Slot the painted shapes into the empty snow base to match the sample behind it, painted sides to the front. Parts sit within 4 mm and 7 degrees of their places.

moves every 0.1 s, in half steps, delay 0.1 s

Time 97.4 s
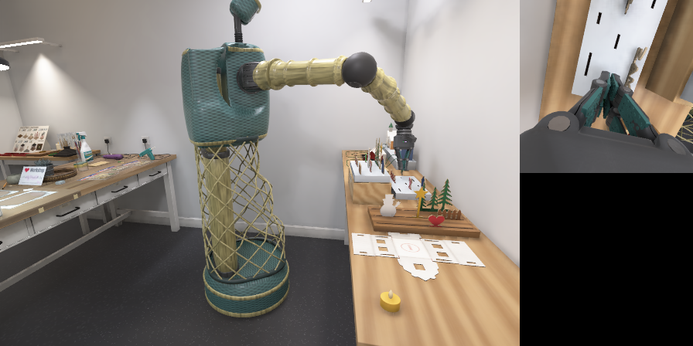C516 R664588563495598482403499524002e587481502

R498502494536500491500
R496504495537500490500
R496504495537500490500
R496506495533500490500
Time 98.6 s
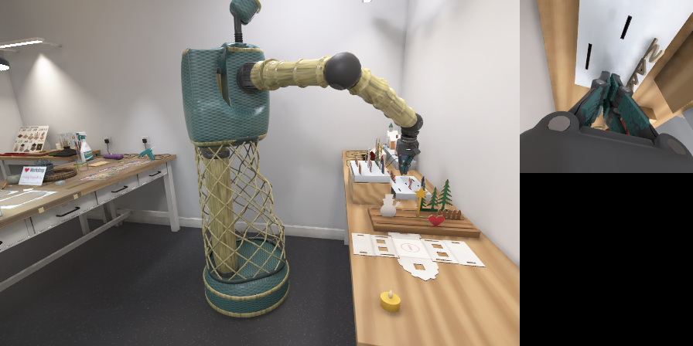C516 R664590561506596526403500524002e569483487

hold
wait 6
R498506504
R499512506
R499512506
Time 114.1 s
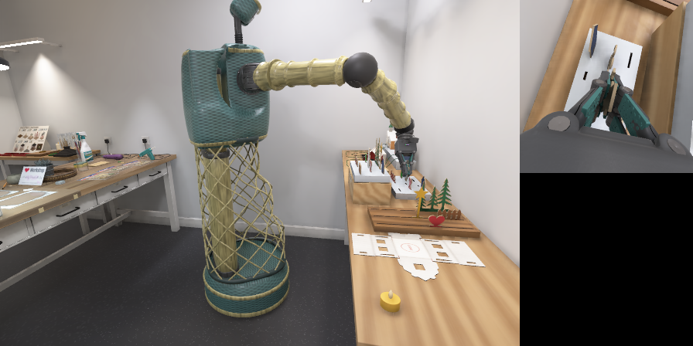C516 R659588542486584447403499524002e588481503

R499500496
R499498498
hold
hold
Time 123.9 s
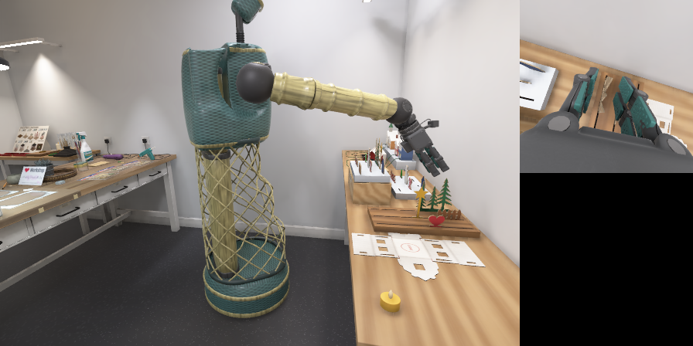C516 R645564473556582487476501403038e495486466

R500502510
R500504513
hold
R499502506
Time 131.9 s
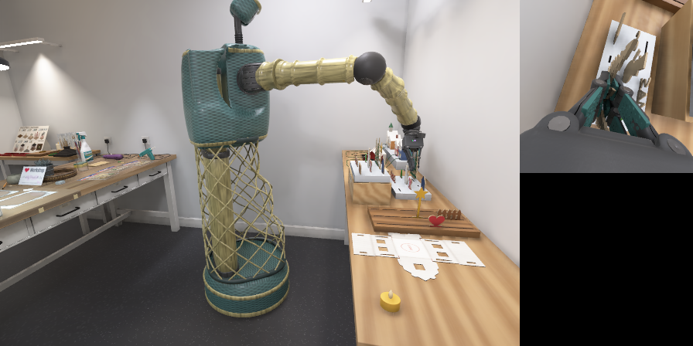C516 R673585554485581444403499524003e602479519

R500498500
hold
hold
hold
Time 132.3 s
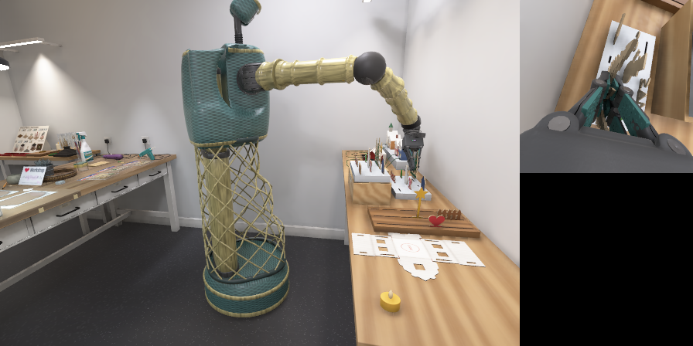C516 R673585554485581444403499524003e602479518

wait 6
R498506501502500499500
R498514501
R499518498
R500516500
R500514503
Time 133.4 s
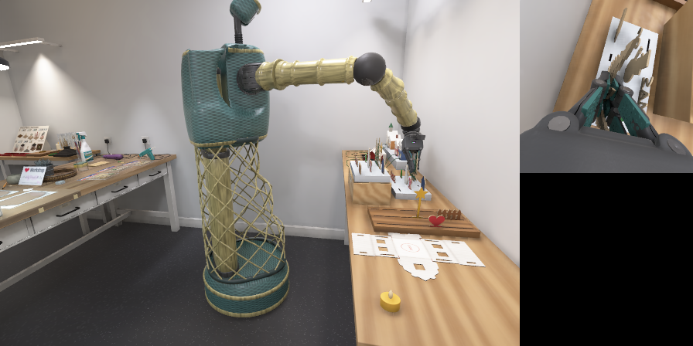C516 R673588554485582444403499524003e602480519

R498514501
hold
hold
hold
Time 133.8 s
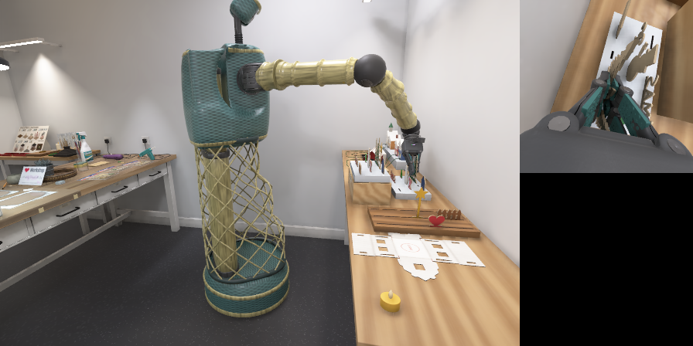C516 R673591554485582444403499524003e603481520

hold
R498500501500500500510
hold
hold
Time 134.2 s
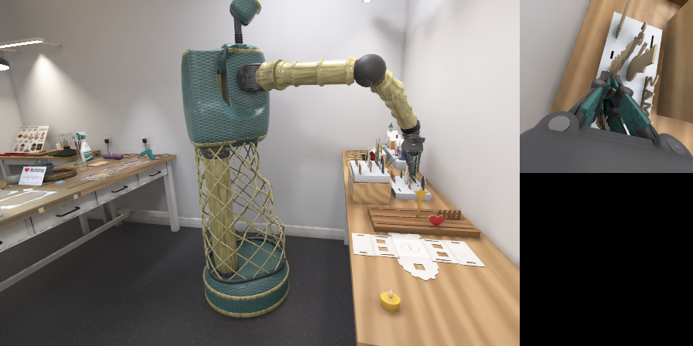C516 R673591554485582444403499524015e603481519

hold
R500492500
R500482500
R498466501
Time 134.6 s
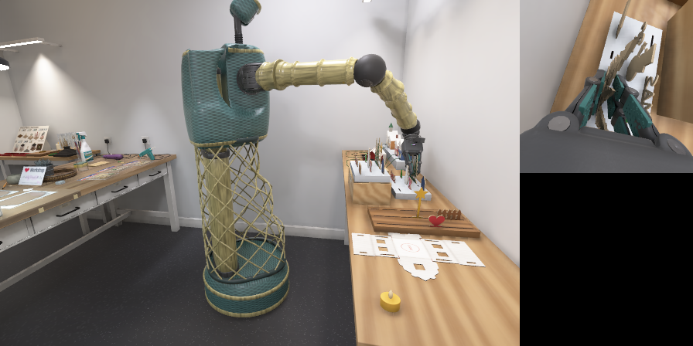C516 R673590554485582444403499524016e602481519

R498450501500498500500e487488482
R498430497500496500500
R493416488500496500500
R490406480500492500500
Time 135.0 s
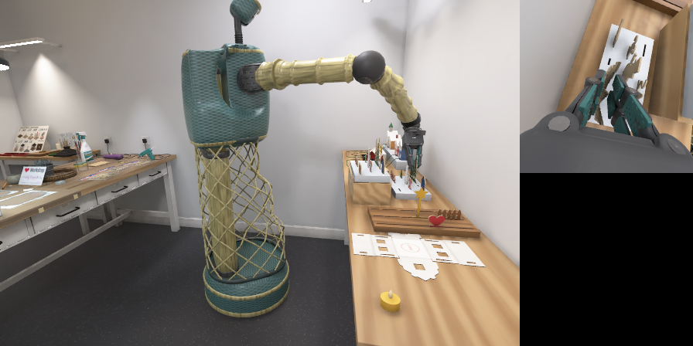C516 R673580554486582444403499523016e600478515

R485406474498486501500
R480414463498482501500
R476432451498476501500
R470456440500472500500
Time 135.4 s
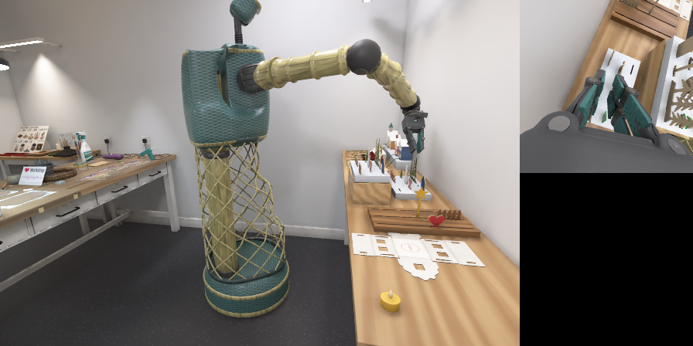C516 R670560548492582443401499513016e591470505

R467478432500468500500
R465492426498464501500
R463500425498462501500
R462504426499464498500
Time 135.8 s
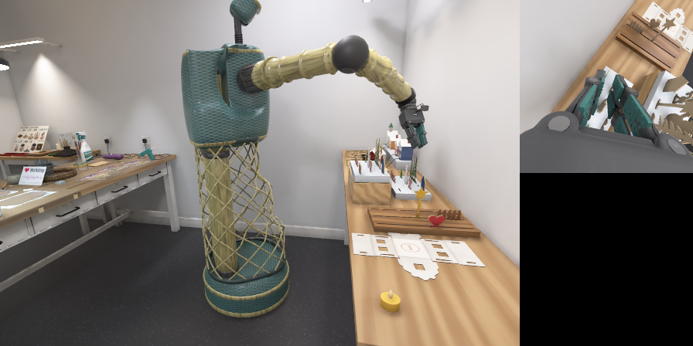C516 R663554533505582443401499489016e574470491

R462506426499464498500
R462506426500462500500
R462506426500462500500
R462504426500464500522
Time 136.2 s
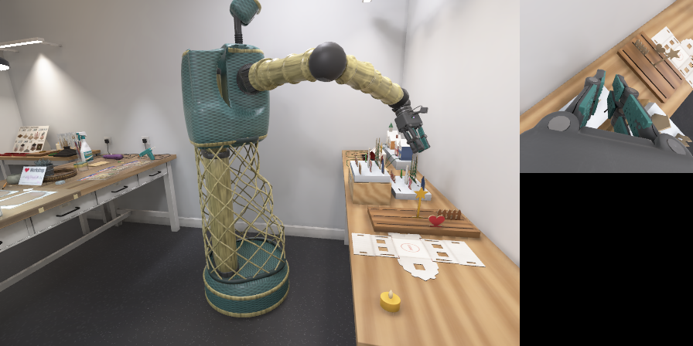C516 R655556515523582448409499459016e544480474

R462504426500464500500
R462506426499464498500e378536471
R462504426499462498500
R460504427499462498500
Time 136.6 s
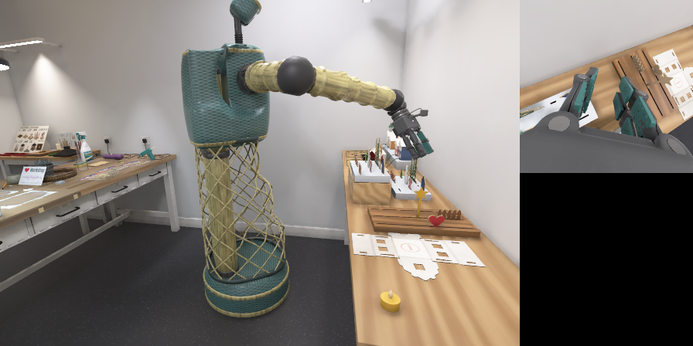C516 R648557500535582455421500438038e525486469

R462504429500464500500
R462502429500464500500
R463502430499462498500
R461504432499462498500
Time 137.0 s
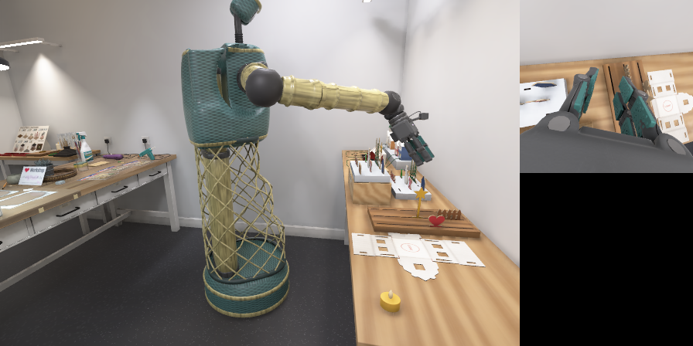C516 R640559484546583467442500419038e500493466

R460508433500464500500
R463514438500466500500
R470516450499470498500
R475518464499478498500
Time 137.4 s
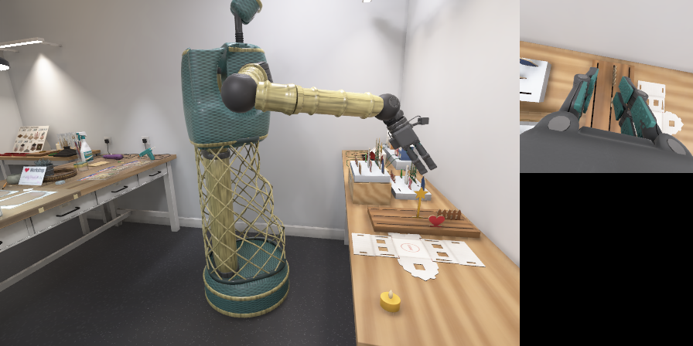C516 R632562466554582483468501405038e480494468

R483518478500486500500
R491516492498492501500e503492498
R496510501e515492496
R496504505
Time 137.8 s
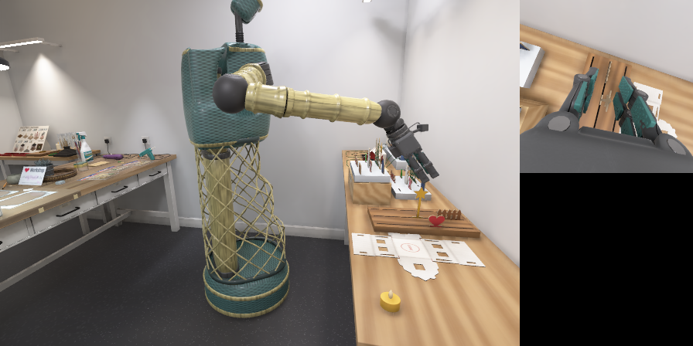C516 R629566461556582488478501403038e477493468

hold
R499500508
hold
hold
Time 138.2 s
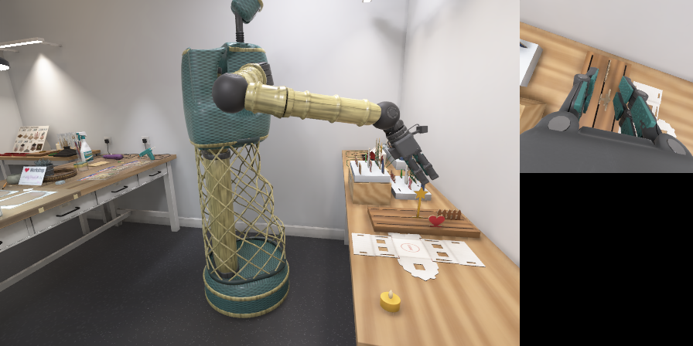C516 R629566460555582487478500403038e477493468

hold
hold
R500502507
R500504507
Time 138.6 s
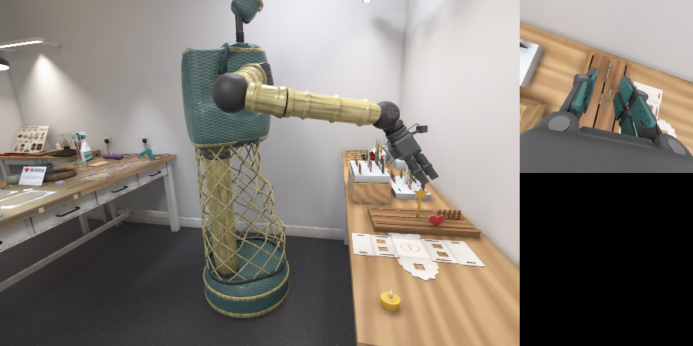C516 R629566461555582487478500403038e477493468

hold
hold
hold
hold
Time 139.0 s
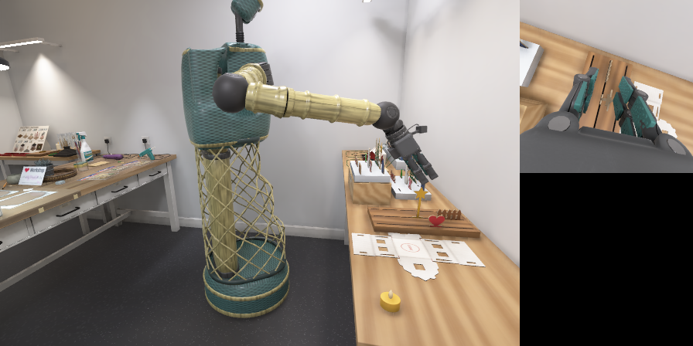C516 R629566461555582487478500403038e477493468

hold
hold
hold
hold
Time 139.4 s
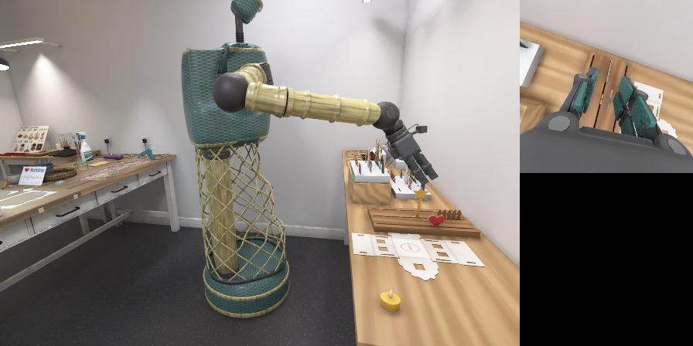C516 R629567461555582487478500403038e477493468

hold
R500508500
R498514494500500500494
R496528491
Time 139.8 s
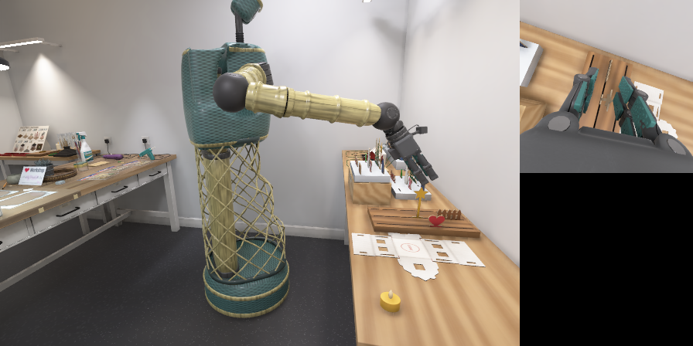C516 R629567461555582487478500403038e478493468

R496540491500500500489
R498550494
R500556500
R500552503
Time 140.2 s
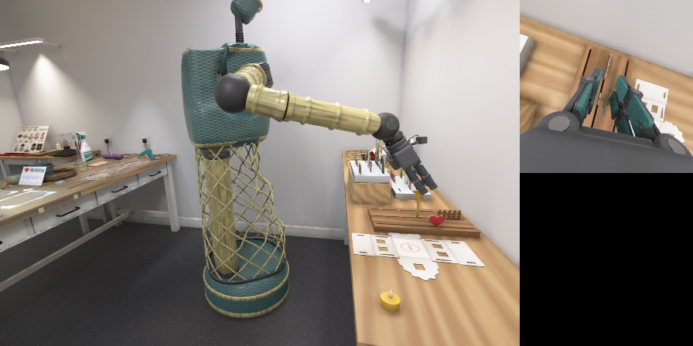C516 R629578459555582487477500403026e480494468

R498546504
R497534502
R498522504
hold
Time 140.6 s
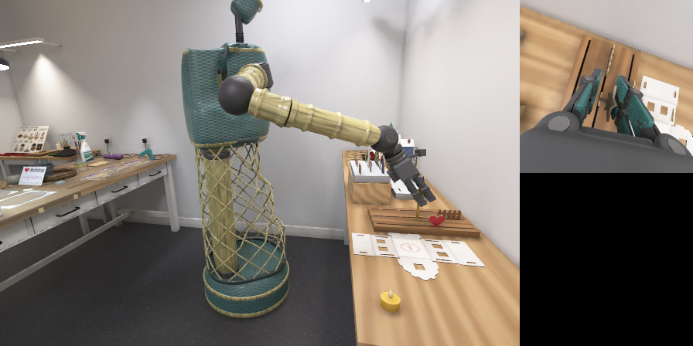C516 R629585458556582487477500403026e481496468

R499502506
hold
hold
hold
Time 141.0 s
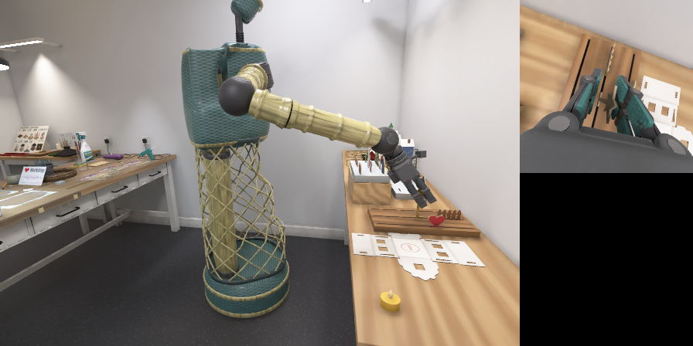C516 R629586458555582487477500403026e481496468

R498500507
hold
R498500507
R498500507
hold
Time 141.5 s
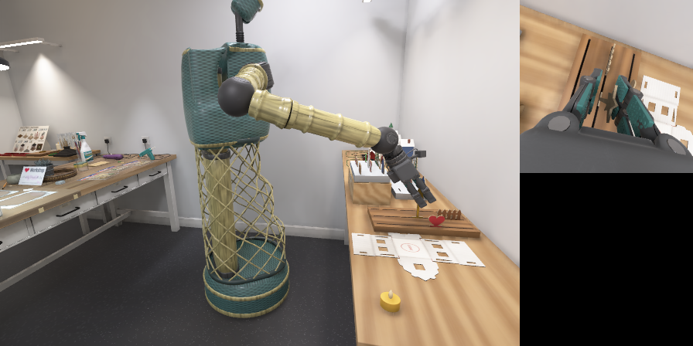C516 R629586459556582487477500403026e481496468

hold
R499502506500498500474
hold
hold
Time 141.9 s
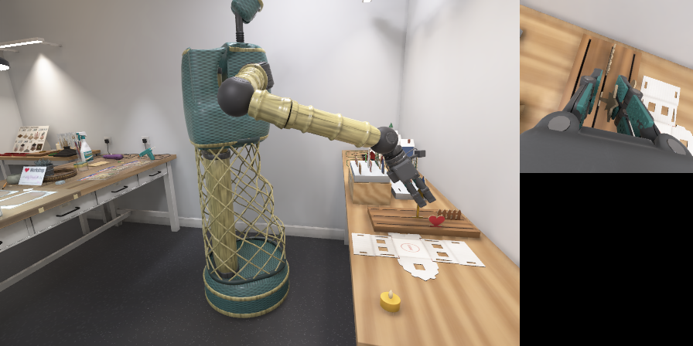C516 R629585459556582487478500402010e481496468

hold
hold
hold
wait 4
R500504503
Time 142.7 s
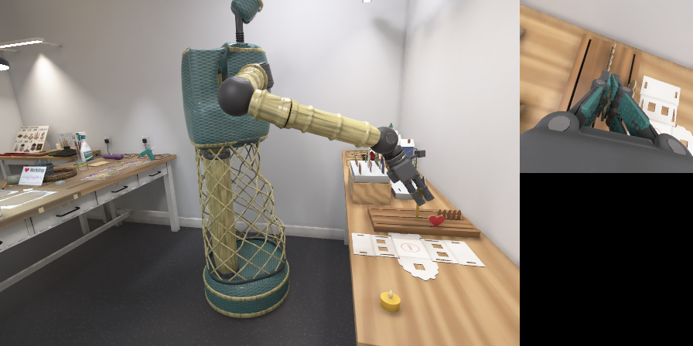C516 R629585459556582487478500402002e481496468

hold
hold
hold
R500494503
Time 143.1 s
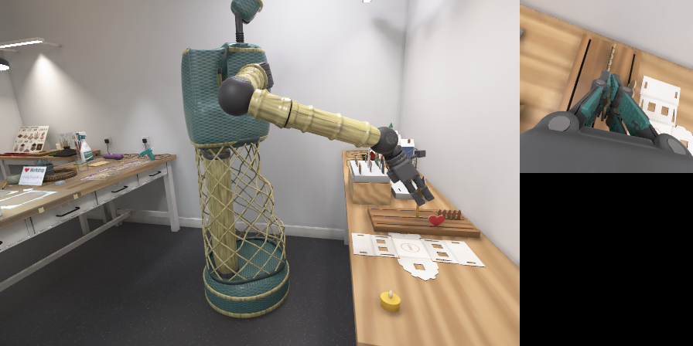C516 R629585459556582487478500402002e481496468

R501482504
R504468512500504500500
R509458518500510500500
R514454532501518502500
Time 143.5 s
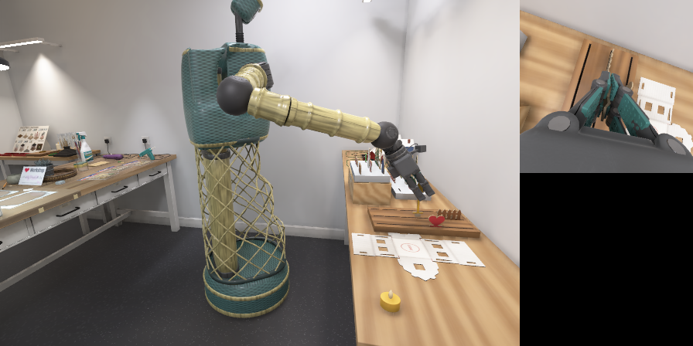C516 R629580459556582486476500403002e480495468

R521454542500524500500
R528462554500530500500
R530472560500534500500
R532478563498536501500
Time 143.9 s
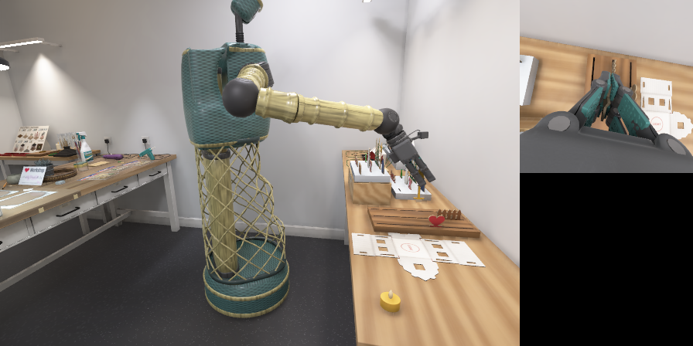C516 R635571470551582474454500411002e488497467

R533482560500538500500
R533484560500538500500
R533484560500536500500
R533484560501536502500
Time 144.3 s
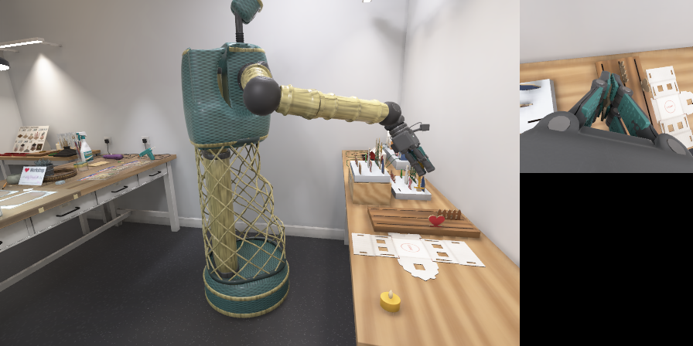C516 R641566483542582461432500427002e505495467

R533486560501538502500
R533484560501538502500
R532484559498536501500
R532484559498536501500
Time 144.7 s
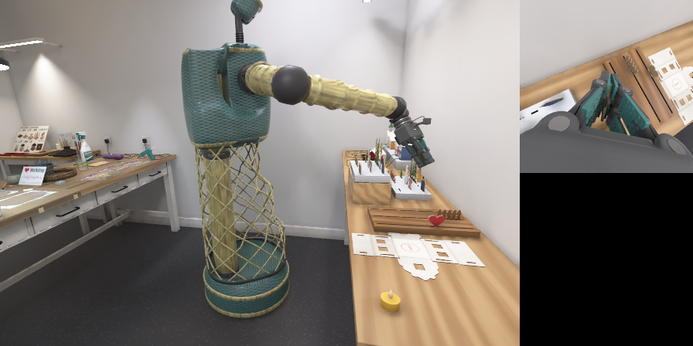C516 R647563494531582452416500446002e522490468

R532486559501536502500
R533484560501538502500
R532484559500538500500
R530486560500536500500
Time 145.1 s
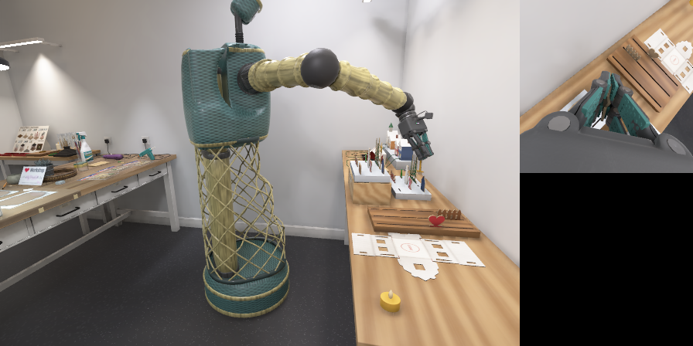C516 R654559506516582445404500471002e545479475

R530490560501536502500
R530502557501536502500
R532516556500536500500e586478555
R528540551500534500500e578490554
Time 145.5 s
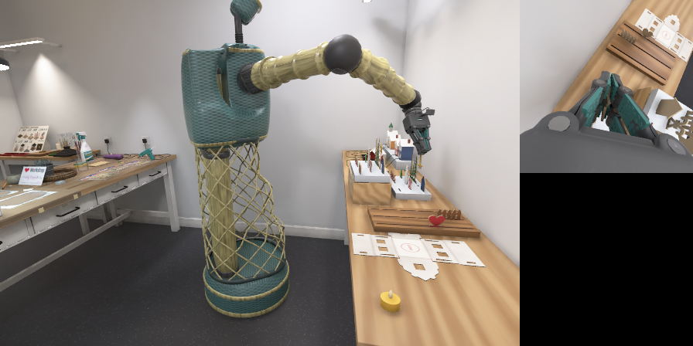C516 R661558519500582442400499498002e566469486

R525558546502530499500e574502555
R522568536502524499500
R518570524503518500500
R512558513503512500500
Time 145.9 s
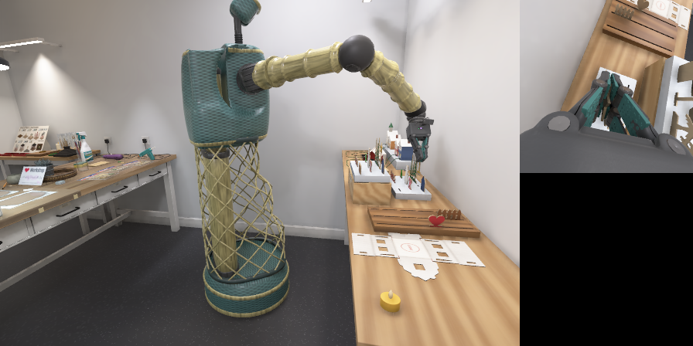C516 R666570529488581443402499520002e583469498

R506540511502506499500
R502520509
R498506507
R496500505
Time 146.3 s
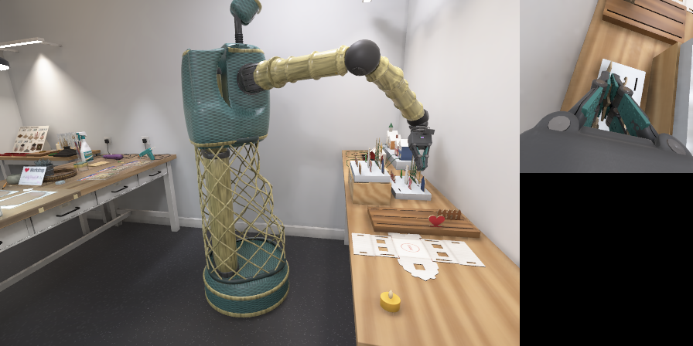C516 R667578530486582444403499524002e589471504

hold
R500498503500502500500
R498498501
hold
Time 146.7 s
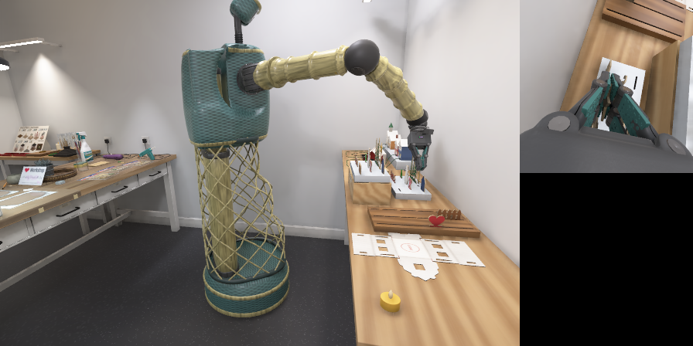C516 R667578531485582444403499525002e589471504

hold
hold
R500498500
R499496498
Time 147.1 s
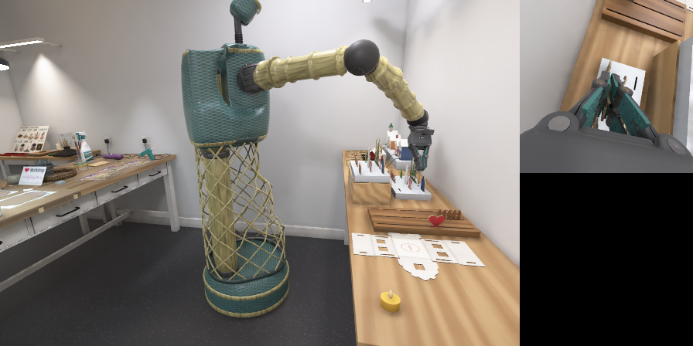C516 R667579531485582445403499525002e589471504

R498496497
hold
hold
hold
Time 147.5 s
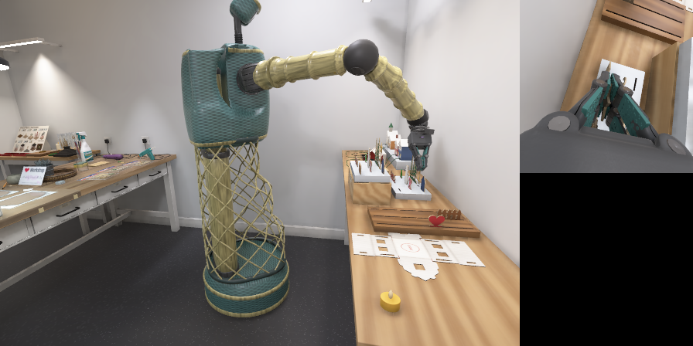C516 R667578530485582445403499525002e589471503

hold
R500498503
hold
hold
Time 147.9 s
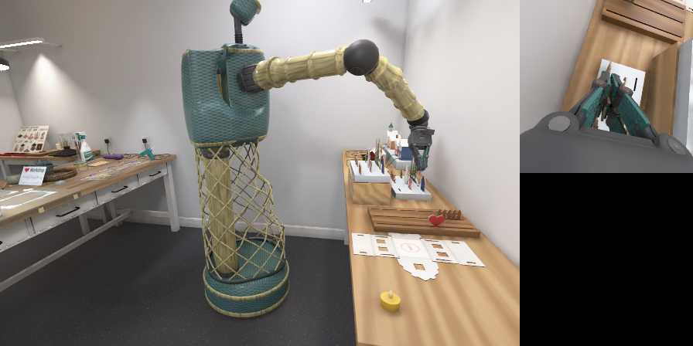C516 R667578530485582445403499525002e589471503

hold
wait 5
R498496504
hold
hold
